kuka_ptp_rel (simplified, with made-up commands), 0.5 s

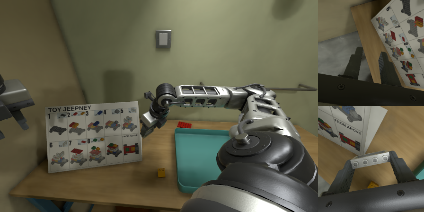R joints 47 87 -45 133 -108 76 47, 387 -330 933, 43 0 -91, -1 -100 0, 63. L joints 104 10 -79 80 -102 101 75, 521 12 1078, 39 6 -92, 14 -99 0, 30. Torso joints 361. Base. Head -49 28. Camera 100 -68 1261, 58 -66 -48, -75 -66 0

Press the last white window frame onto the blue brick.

R: PTP_REL {A1 -0.02, A2 0.33, A3 0.03, A4 0.20, A5 0.13, A6 -0.16, A7 0.01}
R: GRIP(52.7)
L: PTP_REL {A1 0.04, A2 -0.06, A3 0.03, A4 0.09, A5 0.02, A6 0.04, A7 0.15}
SET_base({forward 26.8, left -4.2, turn_left -15.49})
